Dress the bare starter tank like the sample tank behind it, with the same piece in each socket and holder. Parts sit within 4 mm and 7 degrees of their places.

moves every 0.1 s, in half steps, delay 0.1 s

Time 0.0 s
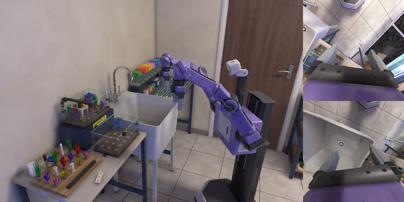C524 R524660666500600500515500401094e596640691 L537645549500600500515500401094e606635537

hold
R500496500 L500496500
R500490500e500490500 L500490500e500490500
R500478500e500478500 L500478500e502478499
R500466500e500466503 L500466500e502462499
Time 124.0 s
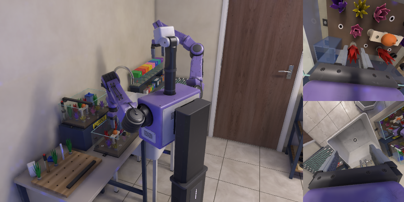C524 R511602672500600500429500430094e574583629 L430717613500600500460500408035e442606551

hold
L497502500
L497504500
L497508500
L498510501
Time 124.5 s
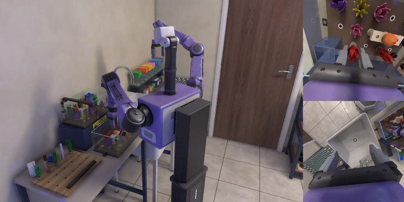C524 R511602672500600500429500430094e573583629 L429717613500600500460500408035e441607552

L500512500
L500514500
L500514500
L500514500
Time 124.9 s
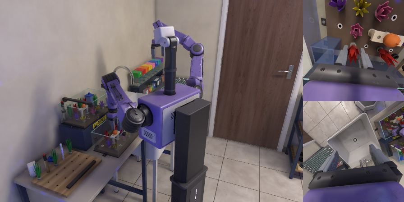C524 R511602672500600500429500430094e573583629 L429720613500600500460500408035e441608552

L500510500
hold
hold
hold
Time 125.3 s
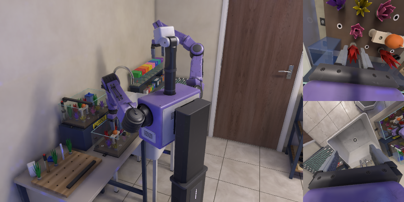C524 R511602672500600500429500430094e573583629 L429721613500600500460500408035e441609553

L502500499500500500510
L500500500500500500506
L500496500
L500472500
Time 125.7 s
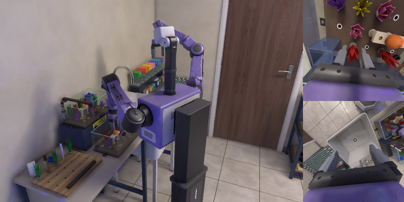C524 R511602672500600500429500430094e573583629 L429721613500600500460500408041e441609553

L499440498e499464478
L497406492e499442463
L493386480e498428448
L482386453
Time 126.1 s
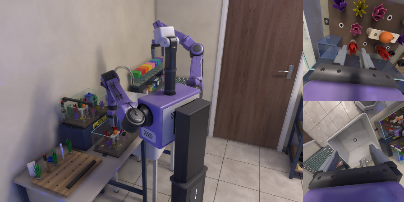C524 R511602672500600500429500430094e573583629 L429711613500600500460500408041e441604550

L470398427
L456418403
L448436389
L442452381
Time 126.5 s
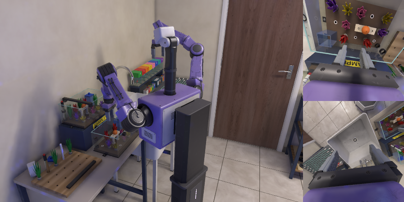C524 R511602672500600500429500430094e573583628 L424694601500600500460500408041e440591538

L438462379499500498503e474458399
L434470380e473468398
L431478379e474476399
L426484380e476484403
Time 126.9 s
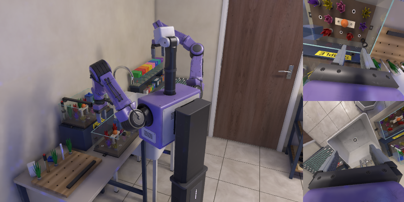C524 R511602672500600500429500430094e573583629 L412687579500600501460501408044e435581516

L424488380e479492406
L422492381e480498407
L420496382e481504412
L417498385e481510416
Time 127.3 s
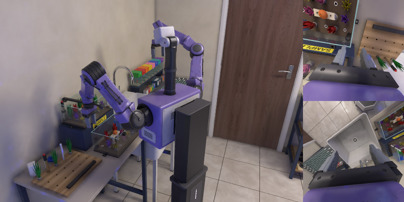C524 R511602672500600500429500430094e573583629 L401685562501600501460501408044e433580504

L413502385e481516422
L411504387e482520426
L408506389497500502503e481524432
L408508392e480530437
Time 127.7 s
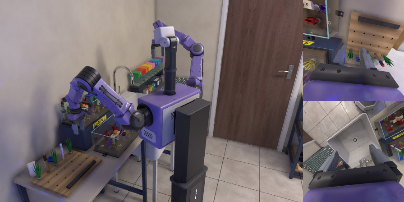C524 R511602672500600500429500430094e573583629 L385685542501600501460501408047e429584487

L405510391
L405512394
L401514397
L399518401e468548461
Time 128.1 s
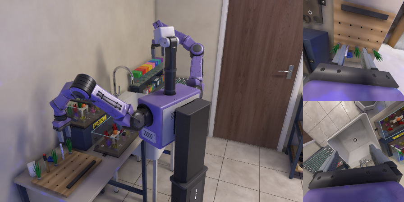C524 R511602672500600500429500430094e573583629 L369687524500600500460500408047e425589478

L398522402e465556467
L396526406e461562475
L395530409e459566486
L397540417e455572497
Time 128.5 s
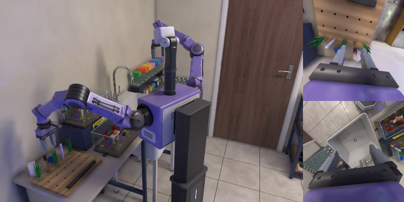C524 R511602672500600500429500430094e573583629 L354690511501600500460500408047e420597474

L406552426
L434564450
L464566472
L487548490
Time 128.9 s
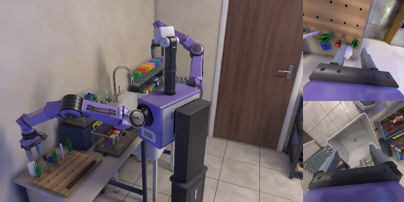C524 R511602672500600500429500430094e574583629 L340700499501600500460500408047e412610475

L498526497
hold
hold
hold
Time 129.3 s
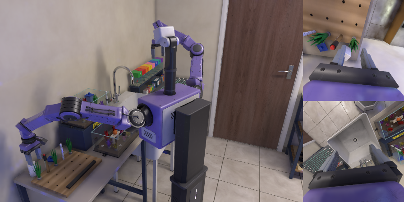C524 R511602672500600500429500430094e573583629 L340704499500600500460500408047e411612475

hold
L499514498
L500526500
L502540499
L502546499
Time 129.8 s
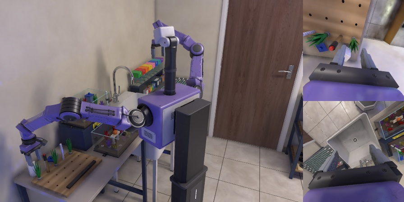C524 R511602672500600500429500430094e573583629 L339706499500600500460500408047e410614476

L502544499
L499536498
L499522498
L500510500
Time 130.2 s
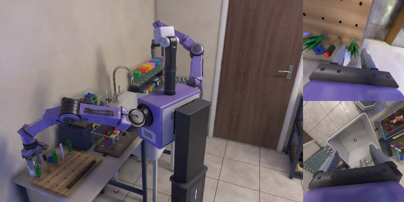C524 R511602672500600500429500430094e573583629 L340713499500600499460500408047e409616477

hold
hold
hold
L500500500500500500485
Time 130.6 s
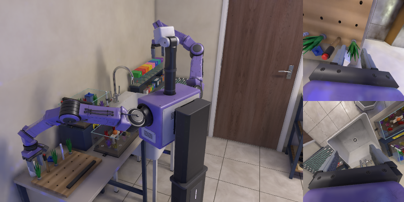C524 R511602672500600500429500430094e573583629 L340714499500600500460500408047e409617477

hold
hold
hold
L500494500
L500472500500500500496
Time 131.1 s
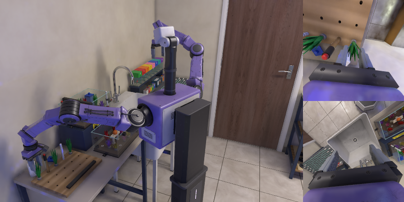C524 R511602672500600500429500430094e573583629 L340714499500600500460500408036e409617477

L501442502e514474485
L508408504
L522388509
L543382520
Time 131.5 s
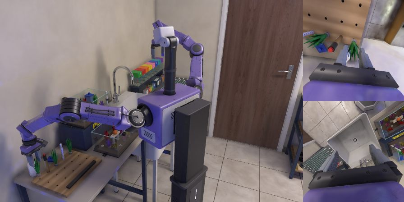C524 R511602672500600500429500430094e573583629 L340702499500600500460500408036e412610474

L566390530
L584402544e558418481
L596414553e563414497
L600426562e568406526
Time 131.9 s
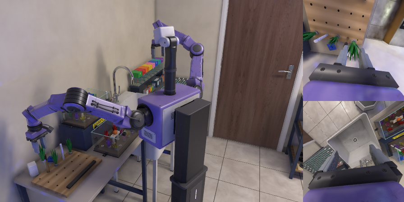C524 R511602672500600500429500430094e573583629 L352685506499600500460499408036e422596471

L601434567e574400557
L603442573e579402578
L603448580e579416578
L603456585e576432573
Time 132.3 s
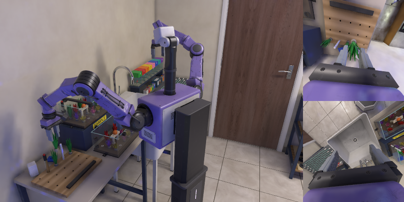C524 R511602672500600500429500430094e573583629 L369674518499600499460499408036e434580482

L601462589e576442578
L597468595e577452582
L595474599e574462584
L593482605e565474576
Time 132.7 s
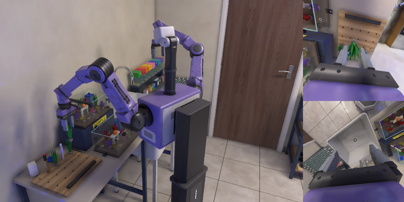C524 R511602671500600500429500430094e573583629 L383669530499600499460499408036e444573491

L591490609
L586502613
L581512614
L574528614
